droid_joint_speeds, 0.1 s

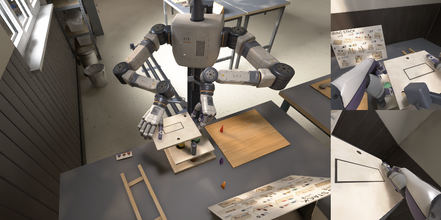R joints 72 25 -76 96 15 -84 71, 683 -93 175, 38 -16 -91, 91 -8 40, 0, tips 65 95 80, 23 81 105, 5 84 111, -13 79 106, -32 69 91. L joints 80 39 -80 116 38 -86 123, 592 89 203, 32 -41 -85, -80 -60 -1, 29, tips 15 -16 124, 15 -76 125, 6 -44 75, -10 -40 67, -21 -39 59. Torso joints 649. Base. Camera 1163 163 878, -66 -25 -71, -27 96 -8

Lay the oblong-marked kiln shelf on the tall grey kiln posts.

[-0.01, -0.36, -0.08, -0.10, -0.05, -0.13, 0.14, 1.00, 0.000, 0.000, 0.000, 0.000, 0.000, 0.000, 0.000, 0.000, 0.000, 0.000, 0.000, 0.000, 0.000, 0.000, 0.000, -0.09, 0.49, 0.01, 0.31, -0.04, 0.09, -0.02, 0.72, 0.000, 0.000, 0.000, 0.000, 0.000, 0.000, 0.000, 0.000, 0.000, 0.000, 0.000, 0.000, 0.000, 0.000, 0.000, -0.005, 0.000, 0.000, 0.00]
